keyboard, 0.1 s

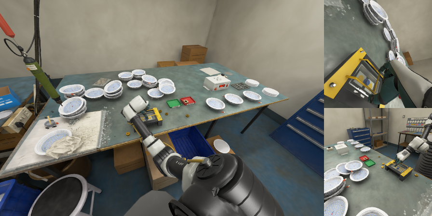R -89 553 566, 32 94 12, -32 -1 95, 46, tips 15 5 125, 15 89 125, 6 43 74, -10 41 65, -22 40 59. Base. Head -45 38. Camera 643, 3 66 75, 100 -5 0

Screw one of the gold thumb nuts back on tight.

> d4 r17 w5 x2 thumb 0 2 0 index 0 -3 0
